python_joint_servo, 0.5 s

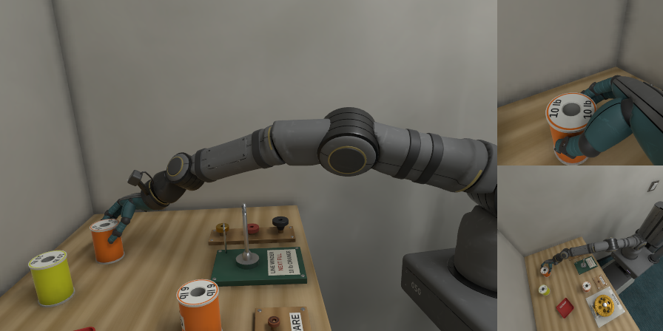R joints 10 66 -30 47 65 21 17, 745 -235 56, 62 34 -70, 48 -88 0, 50, tips 13 9 105, 20 72 105, 5 72 106. Torso joints 506. Base. Camera 520 452 366, -11 -96 -27, -99 13 -6
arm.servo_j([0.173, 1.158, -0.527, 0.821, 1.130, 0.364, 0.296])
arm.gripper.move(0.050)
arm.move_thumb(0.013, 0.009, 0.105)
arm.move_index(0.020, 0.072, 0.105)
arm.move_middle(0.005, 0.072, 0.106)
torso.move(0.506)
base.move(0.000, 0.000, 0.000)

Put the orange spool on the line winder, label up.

arm.servo_j([0.116, 1.007, -0.647, 0.854, 1.028, 0.508, 0.442])
arm.gripper.move(0.035)
arm.move_thumb(0.016, 0.048, 0.093)
arm.move_index(0.018, 0.050, 0.102)
arm.move_middle(0.005, 0.049, 0.099)
